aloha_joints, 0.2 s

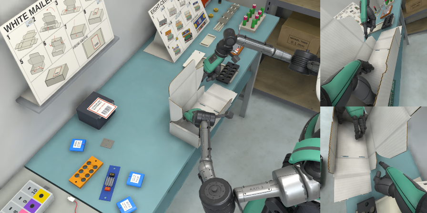R joints 57 39 -37 85 62 -91 -19, 553 -232 903, -20 -22 -95, 66 69 -30, 0, tips 26 83 87, 27 144 97, 5 40 64, -10 38 59, -20 35 57. L joints 79 42 -86 104 63 -50 19, 506 32 867, 1 -1 -100, -67 74 -1, 86, tips 15 4 124, 21 -97 125, 4 -97 125, -12 -98 121, -28 -98 106. Torso joints 246. Base. Camera 143 902 2062, 35 -56 -75, -85 -52 -1
[1.372, 0.737, -1.492, 1.823, 1.104, -0.868, 0.334, 0.89, 0.015, 0.004, 0.124, 0.021, -0.097, 0.125, 0.004, -0.097, 0.125, -0.012, -0.098, 0.121, -0.028, -0.098, 0.106, 0.988, 0.674, -0.641, 1.490, 1.086, -1.581, -0.335, 0.00, 0.026, 0.083, 0.087, 0.027, 0.144, 0.097, 0.005, 0.040, 0.064, -0.010, 0.038, 0.059, -0.020, 0.035, 0.057, 0.246, 0.000, 0.000, 0.000]

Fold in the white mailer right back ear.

[1.371, 0.715, -1.503, 1.788, 1.130, -0.888, 0.317, 0.95, 0.015, 0.003, 0.124, 0.021, -0.097, 0.125, 0.003, -0.108, 0.126, -0.012, -0.098, 0.121, -0.028, -0.099, 0.105, 0.993, 0.669, -0.643, 1.476, 1.086, -1.580, -0.342, 0.00, 0.026, 0.083, 0.087, 0.026, 0.144, 0.097, 0.005, 0.040, 0.064, -0.010, 0.037, 0.059, -0.021, 0.038, 0.054, 0.246, 0.000, 0.000, 0.000]
